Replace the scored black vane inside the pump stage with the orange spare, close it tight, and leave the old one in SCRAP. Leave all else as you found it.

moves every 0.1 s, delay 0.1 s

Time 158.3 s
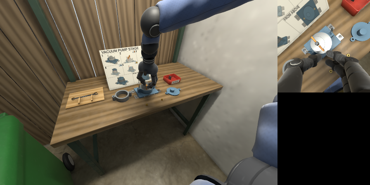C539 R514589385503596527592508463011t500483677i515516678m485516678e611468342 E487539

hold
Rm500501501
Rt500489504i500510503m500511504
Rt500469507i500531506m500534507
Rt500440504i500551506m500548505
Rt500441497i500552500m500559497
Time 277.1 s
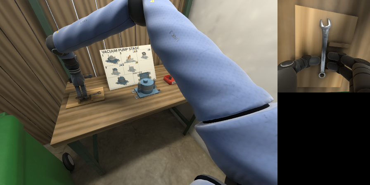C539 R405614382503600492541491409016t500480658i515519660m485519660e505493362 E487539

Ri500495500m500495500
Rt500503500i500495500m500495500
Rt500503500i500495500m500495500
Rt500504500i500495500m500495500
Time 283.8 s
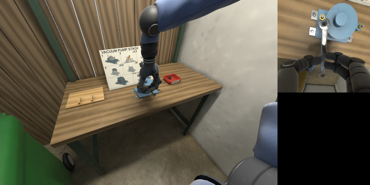C539 R517591370509600505587490549005t500484658i515512660m485511660e608463339 E487539

R500503498
R499502499
R499501499
R499500499
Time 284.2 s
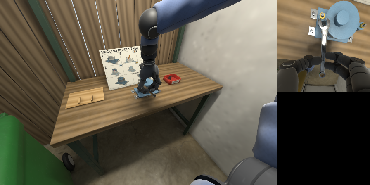C539 R517593370509599505587489549005t500484658i515512660m485511660e607463340 E487539

hold
R499499500
hold
hold
R499498498
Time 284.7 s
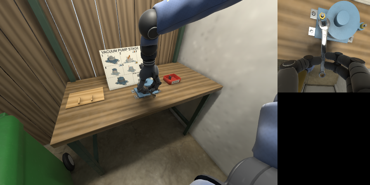C539 R517593371509599505587489549005t500484658i515512660m485511660e607464340 E487539

hold
hold
hold
R499498498
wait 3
R498499500
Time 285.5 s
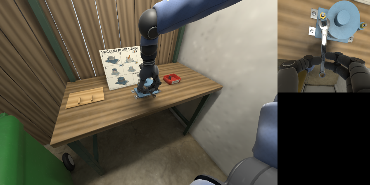C539 R517593370509599505587489549005t500484658i515512660m485511660e607463340 E487539

R498500501
R498500500500499501500
hold
R499498500500500500500
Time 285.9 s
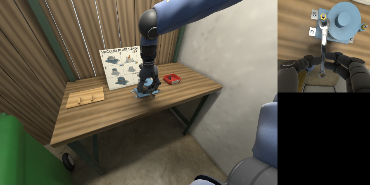C539 R517593371508600505586490549005t500484658i515512660m485511660e607464340 E487539

hold
R499499500
hold
R499499499
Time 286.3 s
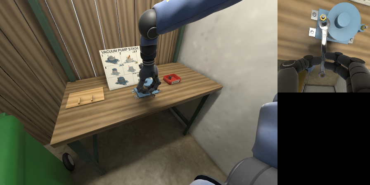C539 R516593371509600505587490549005t500484658i515511660m485511660e607464341 E487539

R498498498
R498498499
hold
R498499500
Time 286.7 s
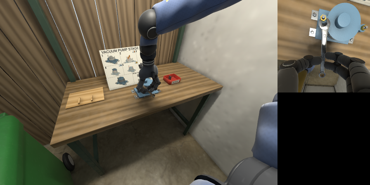C539 R516593371509600505587490549005t500484658i515512660m485511660e606464341 E487539

R497499501
R497498501
R497498501
R497498501
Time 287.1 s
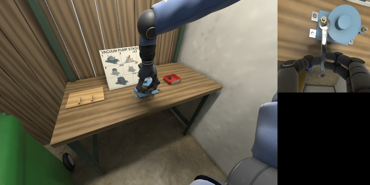C539 R515593372509600505587490549005t500484658i515512660m485511660e605464341 E487539

R497498501
R497498501
hold
hold
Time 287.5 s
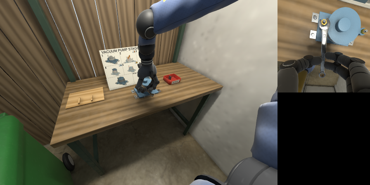C539 R514593373509600505587490549005t500484658i515512660m485511660e605464342 E487539

hold
R497499498500503500500
R495499496500506500500e496499501
R492498495500509500500
R489498494500512500500
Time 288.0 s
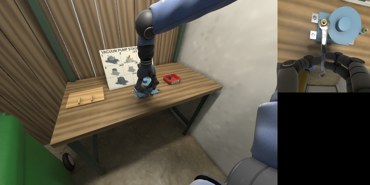C539 R513593372509600504589490544005t500484659i515511660m485511660e602463342 E487539

R487498494500515500500
R486498494500516500500
R485499494500516500500
R484499495500517500500
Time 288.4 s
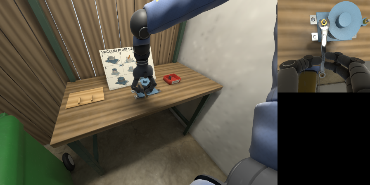C539 R507593370510600502597490522005t500484659i515511661m485511660e597464345 E487539

R485498496500517500500e488501506
R485498497500516500500e488501505
R488498498500512500500
R492499498500508500500
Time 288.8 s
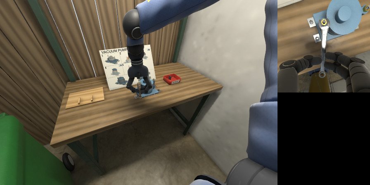C539 R501593369510599499599490497005t500484659i515512661m485511660e592464347 E487539

hold
hold
hold
hold
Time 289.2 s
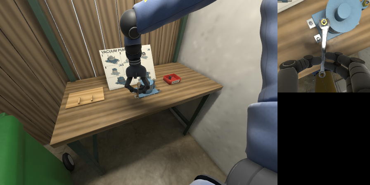C539 R500593369510599499599490492005t500484659i515511661m485511660e591464348 E487539

R500498498500499499500
hold
R500499498500498500500
R501499499
hold
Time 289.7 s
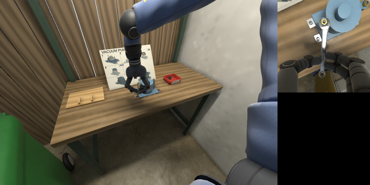C539 R500593369511599499599489493005t500484659i515511661m485511660e591464348 E487539

R500499499501499499500t500512494m500488492
hold
R499498499
hold
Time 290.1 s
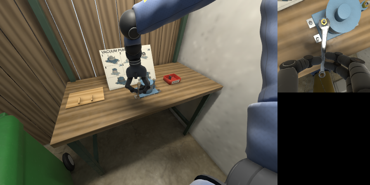C539 R501593369511599500599489494005t500484659i515511661m485511660e591464348 E487539

hold
hold
R499499499500500500500
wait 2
R500499499500500502500
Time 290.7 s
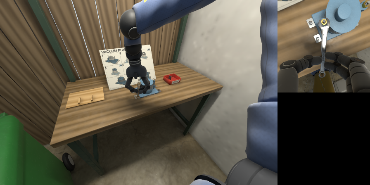C539 R501593369511599499599489494005t500484659i515511661m485511660e591464348 E487539

R500498499500500504500t500510494i500490493m500489492
R501498497t500510495m500490493
R500498495500500501500t500509495i500491494
R499498494m500491494
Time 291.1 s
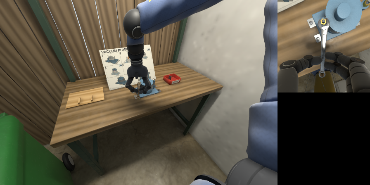C539 R501593368507600499600493494005t500484659i515511660m485511660e595465347 E487539

R500498493t500509496i500492495
R501498492
R501498492
Rt500508495
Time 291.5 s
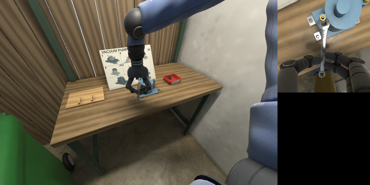C539 R502593366507600499600493494005t500483660i515511660m485511660e596465347 E487539

Ri500494497m500493496
R499499499t500505496i500496498m500495497
Rt500503497i500498499m500497498
hold
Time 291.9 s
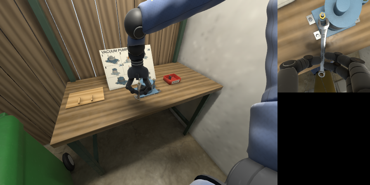C539 R502593365507600499600493494005t500483660i515510659m485510659e596465347 E487539

R500496499500500504500
R500494499500500508500t500503498i500499500m500498499
R502493500501500511500e540515493
R502493501501500512500e544517492
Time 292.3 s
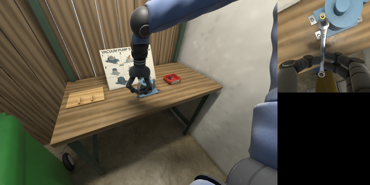C539 R502591366497600500600503494005t500483660i515511660m485510659e607469345 E487539

R501494500500500510500t500504498e538517493
R499495499500500508500e527515496
hold
R499498499
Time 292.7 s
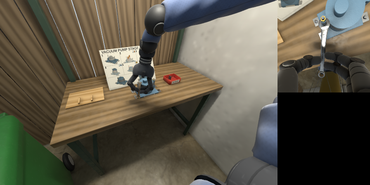C539 R501590366485599500599515494005t500483660i515511660m485510659e617474343 E487539

hold
hold
hold
hold
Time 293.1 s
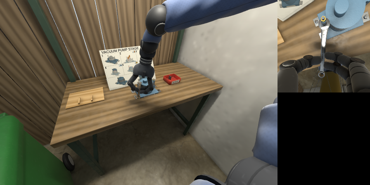C539 R502590366485599499599515494005t500483660i515511660m485510659e618474343 E487539

R501499498501498496500t500505497i500498499
R501500498502497493500
R499501498502498495500
R500502498
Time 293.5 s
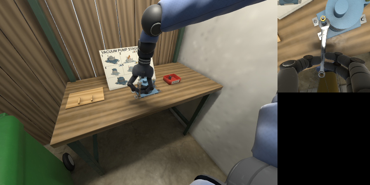C539 R502591366492600501600508497005t500483660i515511660m485511659e613471343 E487539

R501503498
R500503498t500506496i500496498m500497499
R499503498
R499502499t500507496m500496499
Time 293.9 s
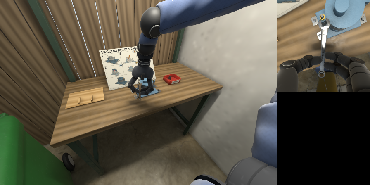C539 R503593365492600501600508497005t500483659i515511660m485511660e612472344 E487539

R499501499
R499500500t500508495i500494497m500495497
hold
R499498499t500509495m500494497
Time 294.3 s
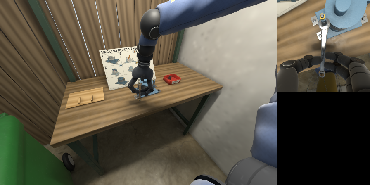C539 R503594366492600501600508497005t500484659i515511660m485511660e612472345 E487539

hold
hold
R499499499500500499500t500510494i500492496m500492496
R498499499499500494500
R497499499498500489500
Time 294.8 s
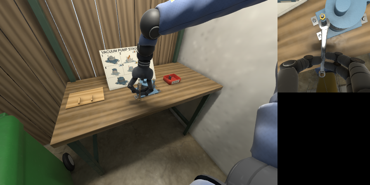C539 R502593366494600501600506497005t500484659i515511660m485511660e608471346 E487539

R496499500499500492500
R498499500500500497500e491496500
hold
R501498499
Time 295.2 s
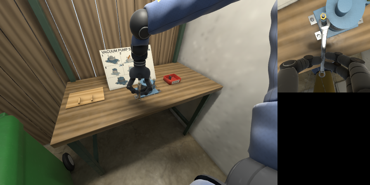C539 R503593366503600499600497497005t500484659i515511661m485511660e602467346 E487539

hold
R498499500
hold
R498498499
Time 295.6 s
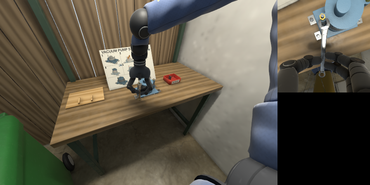C539 R502593366503600499600497497005t500484659i515511661m485511660e601467346 E487539

R499498500
R499499501
R499499501
R499499501
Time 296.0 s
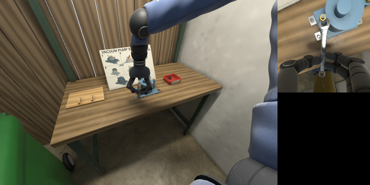C539 R502593367503600499600497497005t500484659i515511661m485511660e601467346 E487539

R499498502
R498498503
R498499502
R499499501
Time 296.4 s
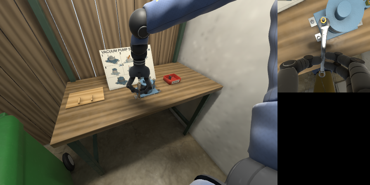C539 R502593368503600499600497497005t500484659i515511661m485511660e600467347 E487539

R499498501t500511493
hold
hold
hold
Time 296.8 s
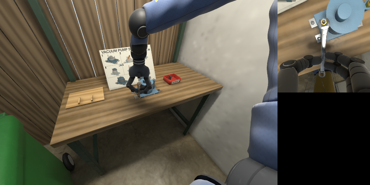C539 R502593369503600499600497497005t500484659i515511661m485511660e600467347 E487539

R497499498500503498500t500514490i500489494m500490494
R493499498500506497500t500515490m500489494
R490498499500509497500t500516490i500488494m500488494
R488498500500512497500
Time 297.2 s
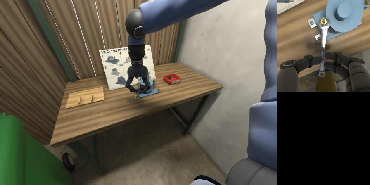C539 R499593369506600499599494488005t500484659i515511661m485511661e595467348 E487539

R486499501500515497500e480499507
R484499502499517498500e480501507
R484498503499518498500
R485499504499517498500
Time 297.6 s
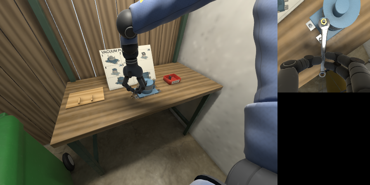C539 R493593370509599496593490464005t500484660i515511661m485512661e586466351 E487539

R491499502500510499500
hold
hold
R499499499500500500500
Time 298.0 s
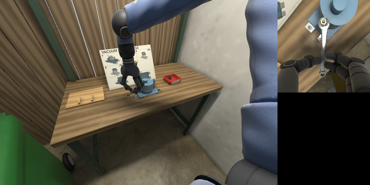C539 R491593371510599495589489456005t500484660i515511661m485512661e584467352 E487539

hold
R499499499500500499500
hold
R500498499
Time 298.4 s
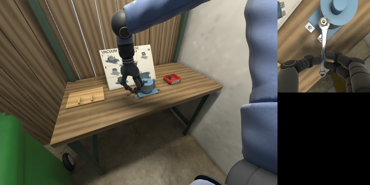C539 R491593371511599495589488456005t500485660i515511661m485512661e583467353 E487539

R501498498500499500500
R501498498500498500500
R501499499
hold
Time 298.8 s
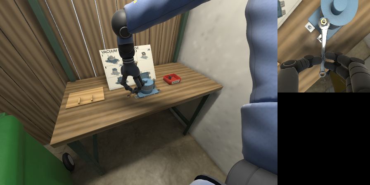C539 R492593371510599495590488458005t500484660i515511661m485512661e584467352 E487539

hold
R500498498501499502500
R501498497502499505500t500513490i500489493m500488493
R501498496t500513491m500489494
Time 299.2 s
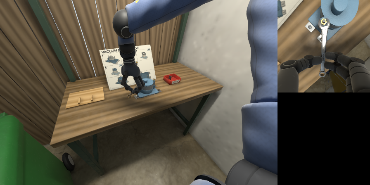C539 R492593370507600496591492459005t500484660i515511661m485512661e588468352 E487539

R500498494501500501500t500512492i500490494
R497498493m500490494
R498498493
R499498493m500491495
